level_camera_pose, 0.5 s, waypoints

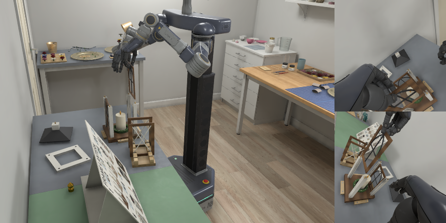R -235 509 1650, -7 98 -19, -32 -20 -92, 96, tips 15 -10 124, 21 104 125, 4 104 125, -12 104 122, -27 101 104. L -172 418 1448, 4 100 8, 96 -6 28, 0, tips 15 -40 125, 21 -55 125, 4 -54 123, -12 -61 122, -28 -63 110. Base. Camera 1647, 1 42 91, 100 -2 0
R441627663493598481468480408096t500500500i500500500m500500500r500500500l500500500 L457604612504600508596494528000t500500500i500500500m500500500r500500500l500500500 B500500500

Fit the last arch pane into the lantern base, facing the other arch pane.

R441627663493598481468480408095t500501501l500502499 L457608612503600506596496528000t501486495i500506498m501507496
